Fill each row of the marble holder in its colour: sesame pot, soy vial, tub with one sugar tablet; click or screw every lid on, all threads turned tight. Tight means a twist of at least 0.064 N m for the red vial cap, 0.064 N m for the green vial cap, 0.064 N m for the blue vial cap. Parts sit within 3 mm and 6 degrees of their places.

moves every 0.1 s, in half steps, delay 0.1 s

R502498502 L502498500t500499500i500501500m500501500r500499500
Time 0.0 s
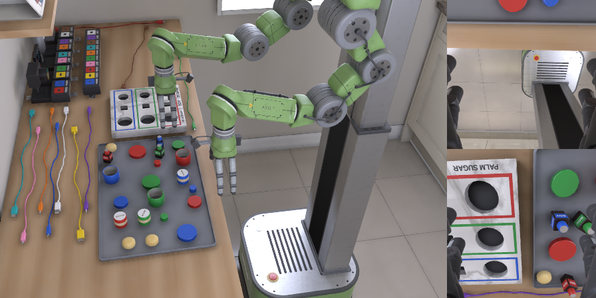C541 R461762596500600500517500402126t518426647i518574647m482574647r482426647e529715629 L507762524500600500483500598126t518574647i518426647m482426647r482574647e579717547

R500498510 L496496496500510500500t500494500i500506500m500506500r500494500
R493500522 L489492487500526500500t500488500i500512500m500512500r500488500
R486500539 L477484473500542500500t500488500i500512500m500512500r500488500
R479498555 L466476458500558500500t500491500i500511500m500511500r500489500
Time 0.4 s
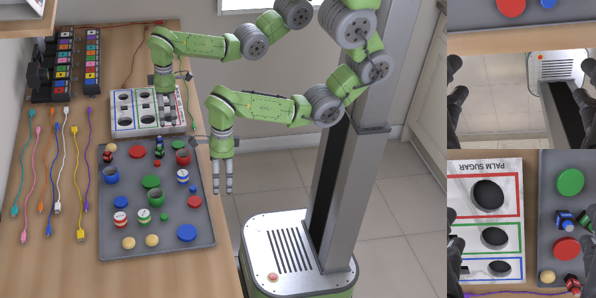C541 R460762600500600500517500402126t518426647i518574647m482574647r482426647e529715629 L505761522500600500496500600115t518565647i518435647m482435647r482565647e577717546

R474498577 L452468446500566500500t500494500i500511500m500511500r500489500
R474500595 L443464433500568500500t500495500i500511500m500511500r500489500e426474460
R479500605 L439460427500568502500t500495500i500511500m500511500r500489500e422464456
R485498607 L437456425500568502500t500494500i500511500m500511500r500489500e424462452
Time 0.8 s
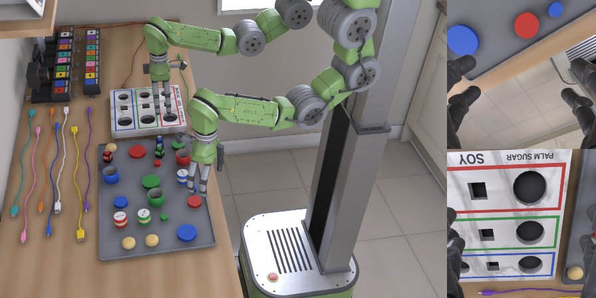C541 R454762617500600500517500402126t518426647i518574647m482574647r482426647e528715635 L494755509501600501543499590093t518557647i518448647m482448647r482552647e564714540

R493498610 L437456425498568502500t500493500i500511500m500511500r500489500e422460448
R497498610 L437456425498568502500t500492500i500511500m500511500r500489500e422460446
R505500610 L441460429500568502500t500491500i500512500m500512500r500488500
R511498611 L447464435500568502500t500491500i500512500m500512500r500488500
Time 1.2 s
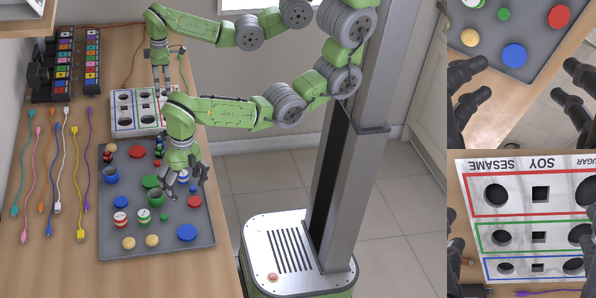C541 R453762644500600499517499402126t518426647i518574647m482574647r482426647e529714645 L478745491501600501585499552069t518547647i518462647m482462647r482538647e543703526

R517498609 L456470448498560502500t500491500i500505500m500505500r500495500
R525500607 L468476460498548502500t500490500i500505500m500505500r500495500
R531498606 L481484477498532502500t500489500
R539498604 L494492492t500494499i500512498m500512498r500488498
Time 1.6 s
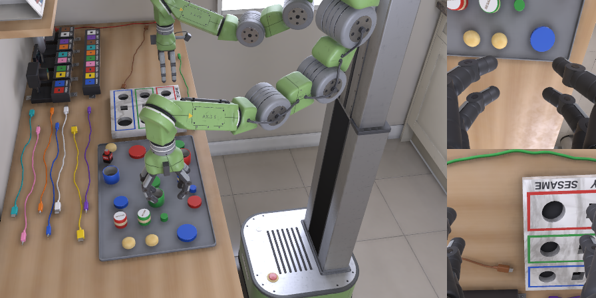C541 R457763664500600499517499402126t518426647i518574647m482574647r482426647e531714651 L471740482501600501598499520052t518537647i518468647m482468647r482532647e535699520

R545498600 Lt500498500i500501500m500501500r500499500
R551500599 Lt500496499i500503499m500503499r500497499
R556500595 Lt500498500i500496500m500496500r500504500
R560500591 Lt500498500i500497500m500497500r500503500
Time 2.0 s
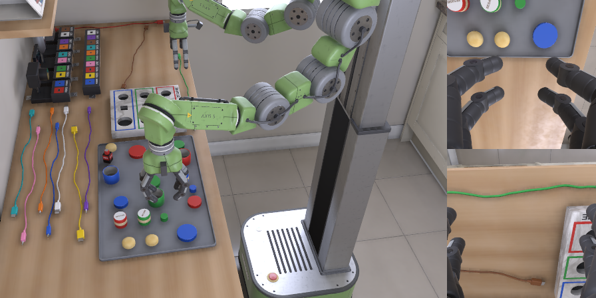C541 R468762688500600499517499402126t518426647i518574647m482574647r482426647e538715658 L470740482500600500598500517041t518530646i518473646m482473646r482527646e534698520

R568498585
R574498582
R578498578 L502498500
R583500572
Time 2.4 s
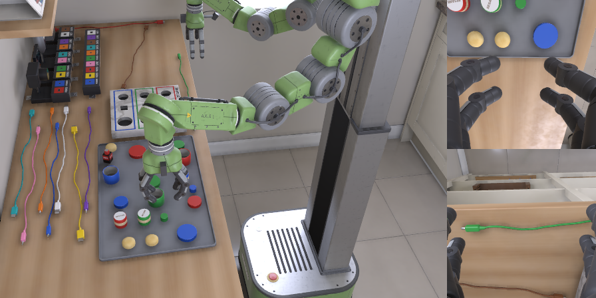C541 R482762704500600499517499402126t518426647i518574647m482574647r482426647e543715660 L470740482500600500598500517043t518530647i518471646m482471646r482529646e534698520

R589500566
R593500558
R596498553
R600498547
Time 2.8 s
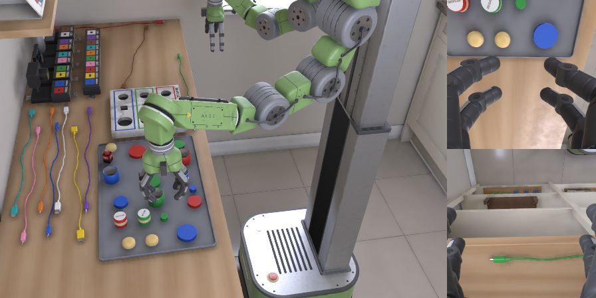C541 R504762719499600499517500402126t518426647i518574647m482574647r482426647e552715661 L470740482500600500598500517043t518530647i518470646m482470646r482529646e534698520

R592500536
R579500526
R559500517
R542498510
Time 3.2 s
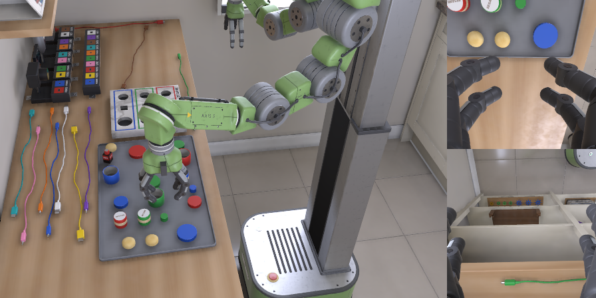C541 R521762725499600500517500402126t518426647i518574647m482574647r482426647e557714659 L470740482500600500598500517043t518530647i518470646m482470646r482529646e534698520

R524498505
hold
hold
hold
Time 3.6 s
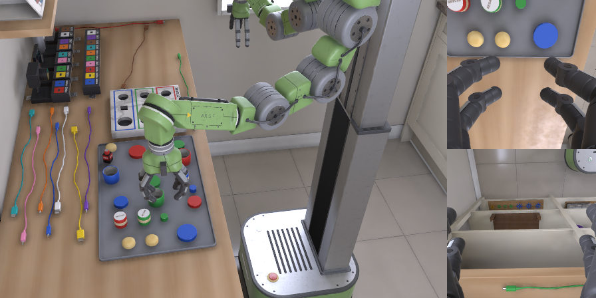C541 R523762726500600500517500402126t518426647i518574647m482574647r482426647e558714659 L470740482500600500598500517043t518530647i518470646m482470646r482529646e534698520

hold
L504498500
R504500500
L504498500
hold
R502498500
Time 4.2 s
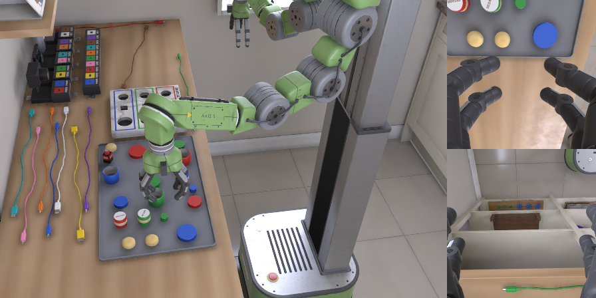C541 R524762726500600500517500402126t518426647i518574647m482574647r482426647e558714659 L470740482500600500598500517043t518530647i518470646m482470646r482529646e534698520

hold
B501499500
B507491500
B516479501
B525468501
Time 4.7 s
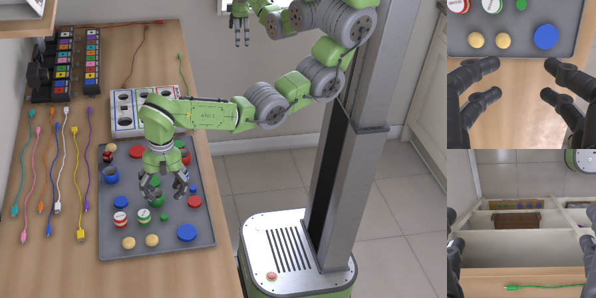C541 R521761727499600501517501402126t518426647i518574647m482574647r482426647e554714662 L468740483499600501598500518043t518530647i518470646m482470646r482529646e530698523

B530463501
B529465500
B522473500
B511486500
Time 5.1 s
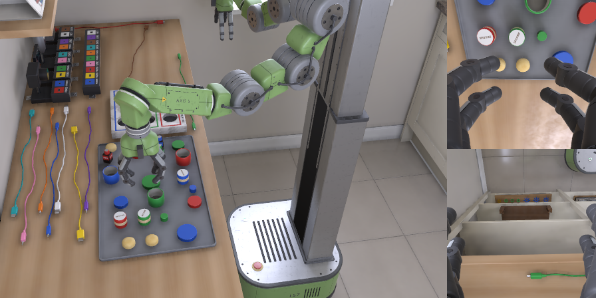C541 R505763741501600499518499402126t518426647i518574647m482574647r482426647e543714672 L452740498501600499598500518043t518530647i518470646m482470646r482530646e519698533

hold
hold
hold
hold
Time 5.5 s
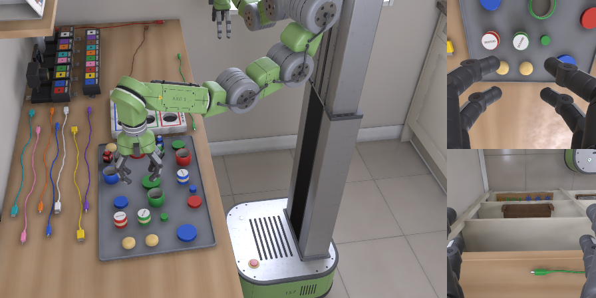C541 R507761740499600500518501402126t518426647i518574647m482574647r482426647e540714674 L454739496499600500598501518043t518530647i518470646m482470646r482530646e517699535

hold
hold
hold
hold
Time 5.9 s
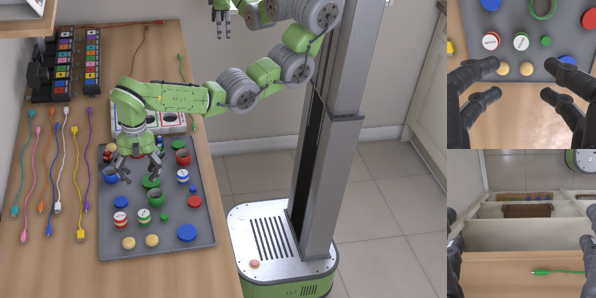C541 R504763742501600500518500402126t518426647i518574647m482574647r482426647e540714675 L451740498501600500598500518043t518530647i518470646m482470646r482530646e516698536

L512496495
R508494494 L508498494
R502502496 L502506496
R498518500e498518502 L498518502e496516500
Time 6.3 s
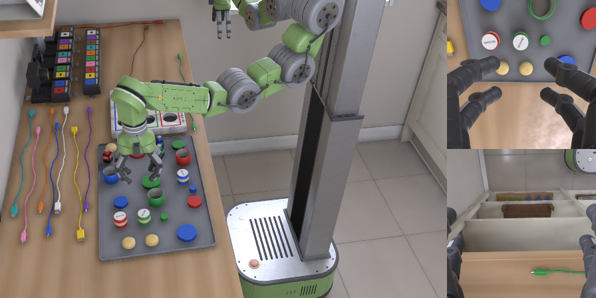C541 R505762741500600500518500402126t518426647i518574647m482574647r482426647e540714675 L453740497500600500598500518043t518530647i518470646m482470646r482530646e516698536

R498534504e500532500 L498530504e498532500
R500546504e500542500 L500544504e500542500
R502550502e500546500 L502548500e500546500
R504548498e500546500 L506548498e500548500
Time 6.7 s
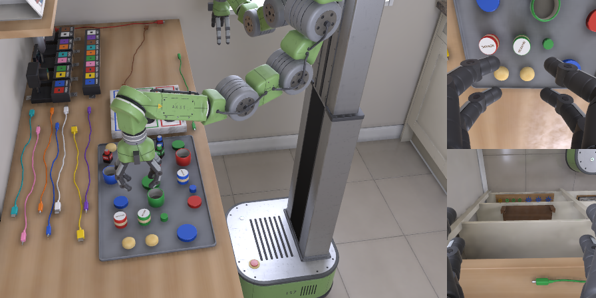C541 R504772742500600500518500402126t518426647i518574647m482574647r482426647e540723675 L452749498500600500598500518043t518530647i518470646m482470646r482530646e516707536

R504540498e500544500 L504540498e498544500
R504540498e500542500 L504540500e498542500
R502542500e500542500 L502542500e498542500
R500542500e500542500 L500540500e498540500
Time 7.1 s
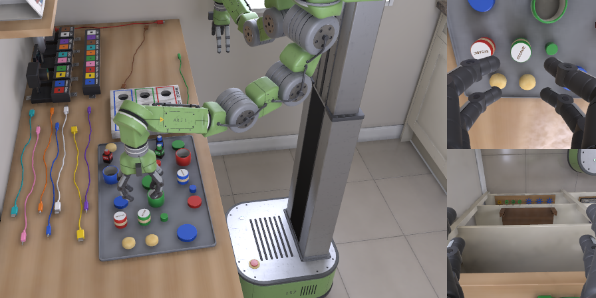C541 R505780741500600500518500402126t518426647i518574647m482574647r482426647e540730674 L452758498500600500598500518043t518530647i518470646m482470646r482530646e516714536

R500540500e500542502 L500538500e498540500
R502538500e500540502 L502536500e498540500
R504530500e500536502 L504530500e498536500
R504518500e498526502 L504518500e498524500
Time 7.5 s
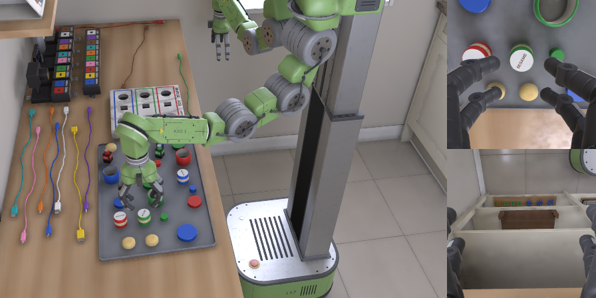C541 R505789741500600500518500402126t518426647i518574647m482574647r482426647e540741674 L452767498500600500598500518043t518530647i518470646m482470646r482530646e516725536

hold
hold
hold
R500500500
